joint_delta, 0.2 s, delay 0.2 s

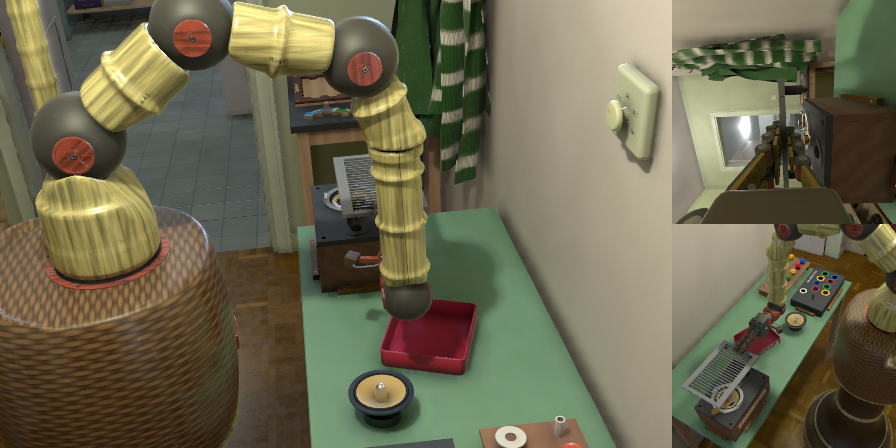R joints 5 52 44 81 94 92 -87, 524 240 186, 14 99 3, -1 3 -100, 7. Torso joints 371. Base. Camera 187 -1089 956, 15 85 -50, 97 -22 -7

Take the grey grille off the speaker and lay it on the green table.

R543568429389457502613493 B500500500
